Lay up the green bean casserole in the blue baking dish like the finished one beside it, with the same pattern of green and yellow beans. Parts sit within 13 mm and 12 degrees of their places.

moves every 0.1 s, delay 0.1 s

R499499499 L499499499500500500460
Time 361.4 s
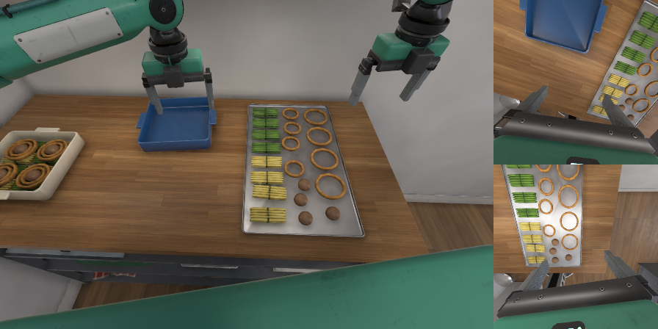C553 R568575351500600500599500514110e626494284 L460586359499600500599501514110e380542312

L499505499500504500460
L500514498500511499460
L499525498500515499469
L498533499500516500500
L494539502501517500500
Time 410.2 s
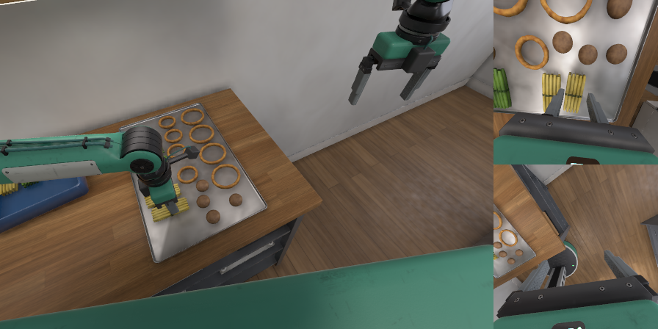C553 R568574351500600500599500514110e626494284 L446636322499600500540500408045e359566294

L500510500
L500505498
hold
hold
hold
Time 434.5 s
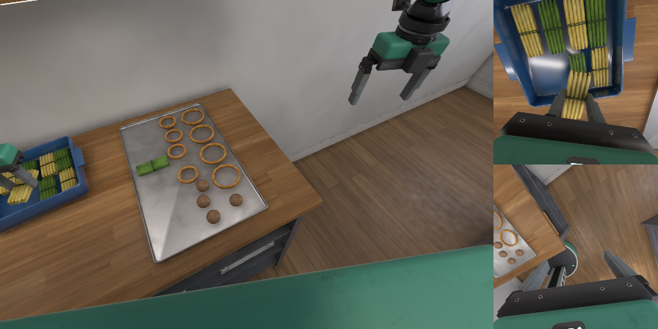C553 R568574352500600500599500514110e627494284 L348625328500600499596500528038e334557238

L480508498501482501500
L488509499501483501500
L495506499500489500500
L499502499500496500500
hold
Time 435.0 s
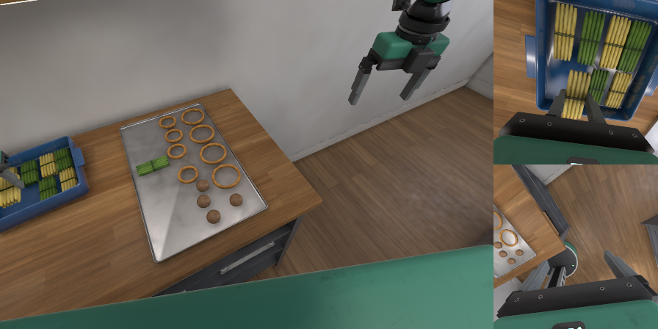C553 R568574352500600500599500514110e627494284 L338629328500600500583500555038e334558237

L501499499
L501499499
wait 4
L502498499
hold
hold
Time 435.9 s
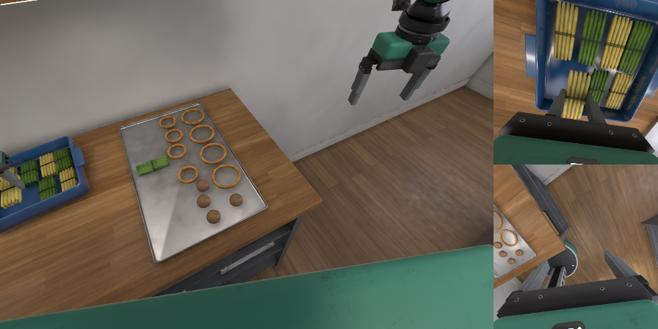C553 R568574352500600500599500514110e627494284 L338629328500600500583500555038e334558237

hold
L501508500
L502517501
L502523501e500500508
L501523500e501500508
L502516500e501503507
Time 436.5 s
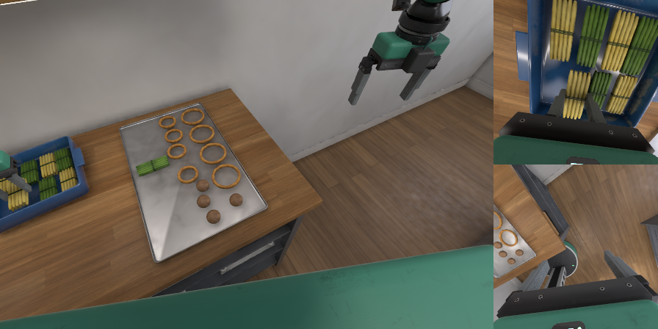C553 R568574352500600500599500514110e627494284 L339636329500600499583500555038e334559239

L504511500
L505505502
L505502503
L504501502
L502501500500500500504
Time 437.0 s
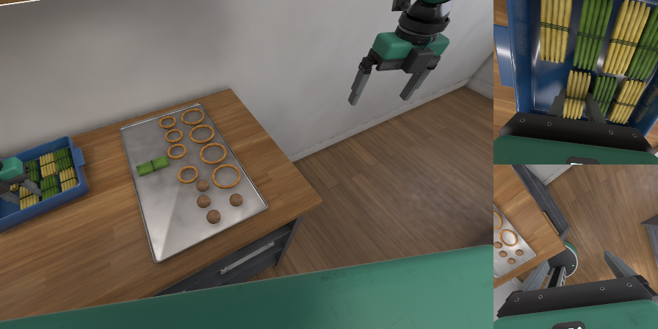C553 R568574352500600500599500514110e627494284 L340642330500600500583500555038e335560241

hold
hold
L501499499
hold
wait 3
L501492499
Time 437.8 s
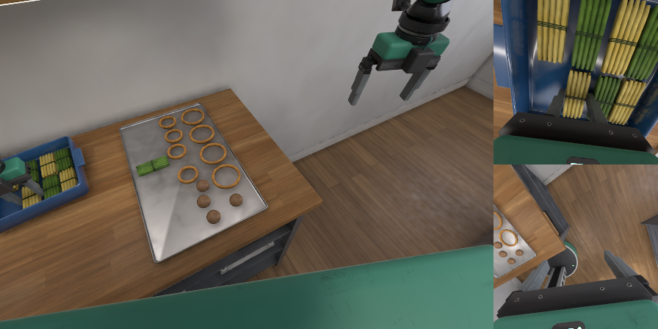C553 R568574352500600500599500514110e627494284 L340643330500600500583500555042e335560241

L501484499
L501477499
L502473499
L507471502
L514472505500501500511
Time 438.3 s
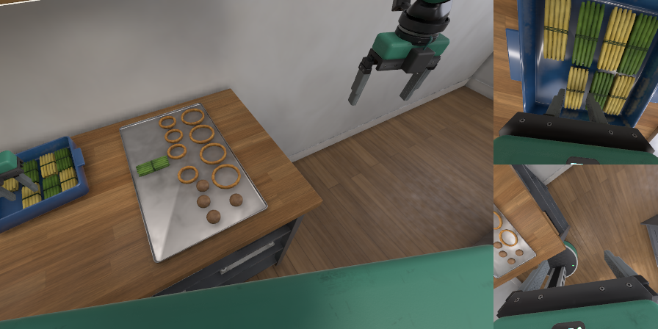C553 R568574352500600500599500514110e627494284 L341633330500600500583500556042e334558239

L524479508500507500500
L530486510500514500500
L534492511500518500500
L534496512500519500500
L534498512500519500500e504499523
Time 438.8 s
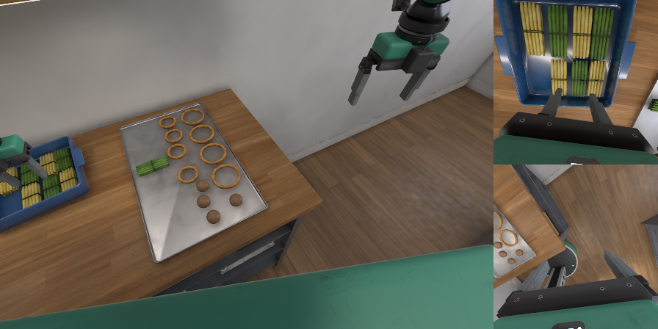C553 R568574352500600500599500514110e627494284 L355625335500600500593500537053e335558246

L534499512500519500500e505499524
L535499512501519500500e505498523
L534499512500518500500e506501523
L534498512500518500500e507501525
L534499512500518500500
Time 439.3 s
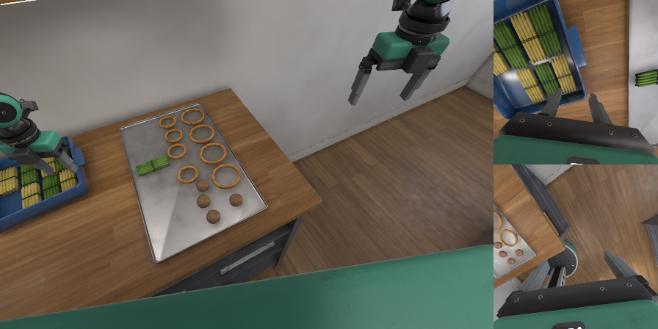C553 R568574352500600500599500514110e627494284 L371625341499600500600501506053e337558256

L534500512500519500500
L534499512500519500500
L534499511500518500500
L535499511500518500500
L534500511500518500500
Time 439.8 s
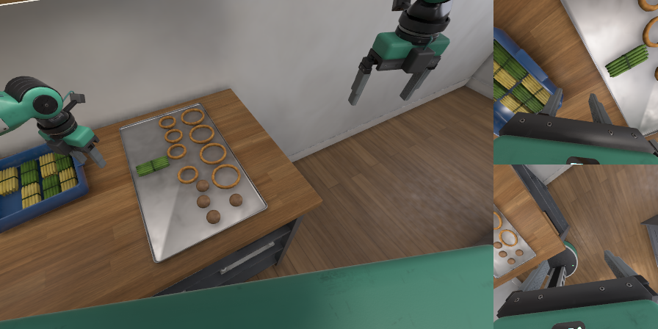C553 R568574351500600500599500514110e627494284 L389625348499600500596501472053e342559269

L534500512501519500500e514498527
L534500512501519499500
L534500512500518499500
L533503511500518500500
L532506511500518500500
